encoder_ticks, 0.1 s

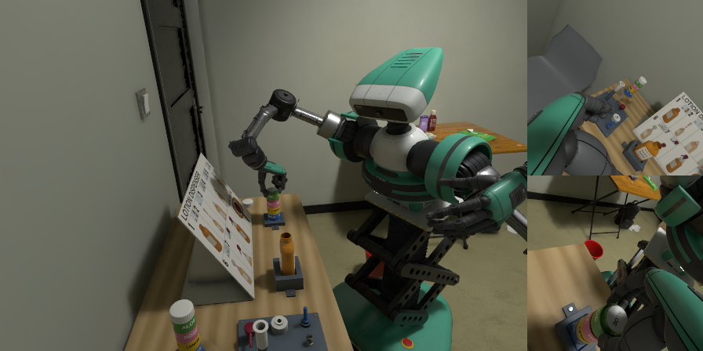R joints 140 35 -126 88 140 -109 -143, 463 -201 122, 0 -2 -100, -99 -11 1, 36, tips 15 21 124, 24 71 125, 6 73 125, -10 43 56, -22 42 51. L joints 8 54 65 130 102 -87 81, 397 339 305, 35 -87 -35, -88 -43 21, 96, tips 15 12 123, 21 -106 124, 4 -106 125, -13 -107 122, -28 -104 102. Torso joints 137. Base. Camera 950 651 623, -43 -80 -41, -86 50 -6
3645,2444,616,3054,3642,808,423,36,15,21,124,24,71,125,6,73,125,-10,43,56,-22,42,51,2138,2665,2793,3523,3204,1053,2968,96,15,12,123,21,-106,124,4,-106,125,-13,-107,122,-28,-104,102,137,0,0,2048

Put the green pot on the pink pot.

3619,2538,655,3063,3696,893,695,22,17,46,117,22,59,122,5,60,121,-10,43,55,-21,42,52,2137,2664,2792,3524,3203,1054,2968,96,15,12,123,21,-106,124,4,-106,125,-13,-107,122,-28,-104,102,137,0,0,2048
